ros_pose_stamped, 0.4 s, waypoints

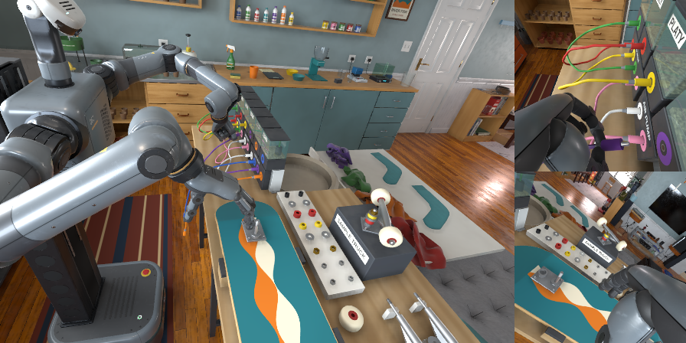R 445 -420 1175, 0 0 -100, 100 0 0, 96, tips 17 -13 122, 29 106 123, 6 107 125, -18 107 121. L 566 162 1033, 58 -11 -81, 42 -81 41, 0, tips 16 -35 107, 24 -52 109, 6 -45 64, -14 -42 57. Base. Camera 394 -825 1570, 24 79 -56, 97 -21 12
right_pose: {position: {x: 0.4453, y: -0.4201, z: 1.1745}, orientation: {x: 0.707, y: 0.707, z: -0.002, w: 0.001}}
right_gripper: {position: 0.0960}
right_thumb: {thumb_x: 0.0168, thumb_y: -0.0127, thumb_z: 0.1219}
right_index: {index_x: 0.0291, index_y: 0.1060, index_z: 0.1235}
right_middle: {middle_x: 0.0056, middle_y: 0.1070, middle_z: 0.1246}
right_ring: {ring_x: -0.0180, ring_y: 0.1068, ring_z: 0.1211}
left_pose: {position: {x: 0.5656, y: 0.1622, z: 1.0332}, orientation: {x: 0.912, y: 0.270, z: 0.274, w: 0.141}}
left_gripper: {position: 0.0000}
left_thumb: {thumb_x: 0.0158, thumb_y: -0.0354, thumb_z: 0.1070}
left_index: {index_x: 0.0244, index_y: -0.0519, index_z: 0.1085}
left_middle: {middle_x: 0.0056, middle_y: -0.0448, middle_z: 0.0637}
left_ring: {ring_x: -0.0135, ring_y: -0.0424, ring_z: 0.0566}
base: {forward: 0.0000, left: 0.0000, turn_left: 0.000}

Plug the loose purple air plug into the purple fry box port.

right_pose: {position: {x: 0.4449, y: -0.4200, z: 1.1747}, orientation: {x: 0.707, y: 0.707, z: -0.002, w: 0.001}}
left_pose: {position: {x: 0.5693, y: 0.1624, z: 1.0282}, orientation: {x: 0.912, y: 0.270, z: 0.275, w: 0.142}}
left_thumb: {thumb_x: 0.0190, thumb_y: -0.0466, thumb_z: 0.1015}
left_index: {index_x: 0.0235, index_y: -0.0416, index_z: 0.1018}
left_middle: {middle_x: 0.0056, middle_y: -0.0448, middle_z: 0.0636}
left_ring: {ring_x: -0.0133, ring_y: -0.0416, ring_z: 0.0570}
